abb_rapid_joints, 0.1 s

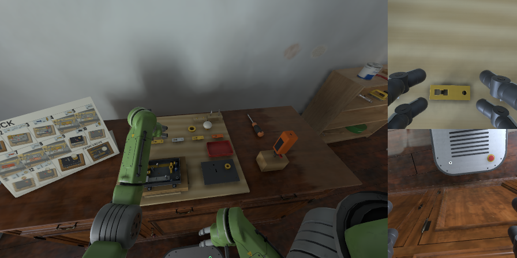R joints -37 -66 45 124 133 130 85, 182 -121 885, 0 0 -100, 9 100 0, 126, tips 18 -74 147, 18 74 147, -18 74 147, -18 -74 147. L joints -10 -12 82 45 27 -104 132, 625 123 1028, 49 0 -87, 0 -100 0, 58, tips 18 37 147, 18 -37 146, -18 -37 146, -18 36 146. Torso joints 753. Base. Camera 112 -10 1600, 68 -8 -73, -12 -99 0
T_ROB_R: MoveAbsJ [-37.3,-66.0,45.2,124.2,133.2,129.9,85.4], vmax, fine, tool0;
T_ROB_R: g_MoveTo 126.1;
T_ROB_R: Set_thumb [18.4,-73.9,146.7];
T_ROB_R: Set_index [18.4,73.7,146.7];
T_ROB_R: Set_middle [-18.4,73.7,146.7];
T_ROB_R: Set_ring [-18.4,-73.7,146.7];
T_ROB_L: MoveAbsJ [-10.2,-11.9,81.6,45.5,27.4,-104.0,131.9], vmax, fine, tool0;
T_ROB_L: g_MoveTo 57.8;
T_ROB_L: Set_thumb [18.4,37.0,146.6];
T_ROB_L: Set_index [18.4,-36.9,146.4];
T_ROB_L: Set_middle [-18.4,-36.5,146.4];
T_ROB_L: Set_ring [-18.4,36.4,146.3];
Set_torso [753.4];
Set_base [0.0,0.0,0.0];

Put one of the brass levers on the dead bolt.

T_ROB_R: MoveAbsJ [-37.4,-66.0,45.1,124.3,133.2,129.9,85.4], vmax, fine, tool0;
T_ROB_L: MoveAbsJ [-9.7,-9.7,79.3,44.4,26.4,-101.4,130.3], vmax, fine, tool0;
T_ROB_L: g_MoveTo 58.1;
T_ROB_L: Set_thumb [18.4,36.6,146.6];
T_ROB_L: Set_index [18.4,-37.2,146.4];
T_ROB_L: Set_middle [-18.4,-36.6,146.4];
T_ROB_L: Set_ring [-18.4,36.8,146.4];
